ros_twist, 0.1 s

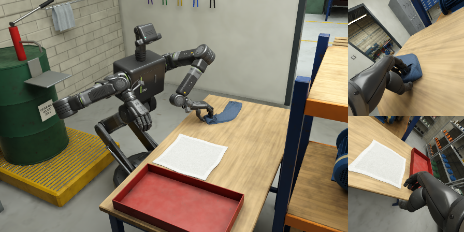R 411 -325 163, 0 0 -100, 100 0 0, 45, tips 15 17 124, 21 76 125, 4 77 125, -12 76 122, -28 79 109. L 460 111 23, 19 33 -93, -47 -80 -38, 35, tips 15 -24 124, 21 -73 125, 4 -74 125, -13 -72 122, -28 -75 110. Base. Camera 1431 -1144 953, -61 62 -50, 73 68 -5

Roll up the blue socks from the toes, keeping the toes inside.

right_twist: {linear: {x: 0.000, y: 0.000, z: 0.000}, angular: {x: 0.00, y: 0.00, z: 0.00}}
right_gripper: {position: 0.045}
right_thumb: {thumb_x: 0.000, thumb_y: 0.000, thumb_z: 0.000}
right_index: {index_x: 0.000, index_y: 0.000, index_z: 0.000}
right_middle: {middle_x: 0.000, middle_y: 0.000, middle_z: 0.000}
right_ring: {ring_x: 0.000, ring_y: 0.000, ring_z: 0.000}
right_little: {little_x: 0.000, little_y: 0.000, little_z: 0.000}
left_twist: {linear: {x: 0.011, y: 0.011, z: -0.006}, angular: {x: 0.00, y: 0.00, z: 0.00}}
left_gripper: {position: 0.015}
left_thumb: {thumb_x: 0.011, thumb_y: -0.095, thumb_z: -0.031}
left_index: {index_x: -0.005, index_y: 0.054, index_z: -0.015}
left_middle: {middle_x: 0.000, middle_y: 0.044, middle_z: -0.015}
left_ring: {ring_x: 0.000, ring_y: 0.011, ring_z: 0.000}
left_little: {little_x: 0.000, little_y: 0.000, little_z: 0.000}
cmd_vel: {linear: {x: 0.000, y: 0.000}, angular: {z: 0.00}}
